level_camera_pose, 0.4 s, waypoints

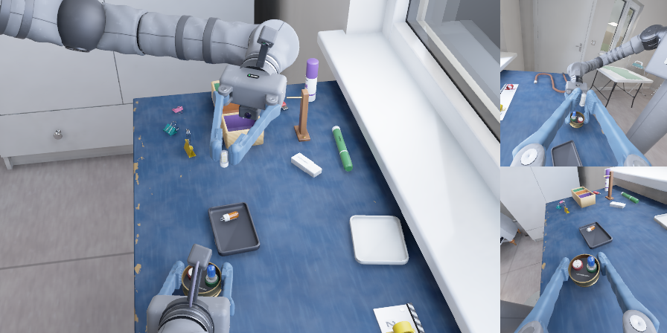R -72 680 517, 3 50 87, 100 0 -4, 56. L -34 510 606, -27 11 -96, -96 -6 27, 9. Camera 713, 0 67 75, 100 0 0
R482670379503550587600500496056 L492627401473511404404494527009

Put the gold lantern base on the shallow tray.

R488652387500542591600502499046 L491633396473511404404494527000
